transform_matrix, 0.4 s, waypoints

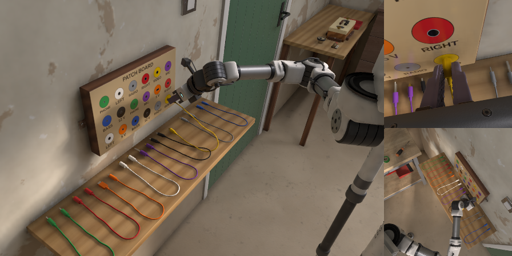R 804 -159 994, 69 -17 -70, -23 -97 1, 12. Base. Camera 417 737 1608, 26 -75 -61, -93 -36 5
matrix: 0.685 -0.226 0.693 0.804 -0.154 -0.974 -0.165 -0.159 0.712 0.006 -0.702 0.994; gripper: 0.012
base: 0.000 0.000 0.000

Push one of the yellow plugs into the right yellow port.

matrix: 0.684 -0.226 0.693 0.804 -0.154 -0.974 -0.166 -0.159 0.713 0.006 -0.702 0.994; gripper: 0.027
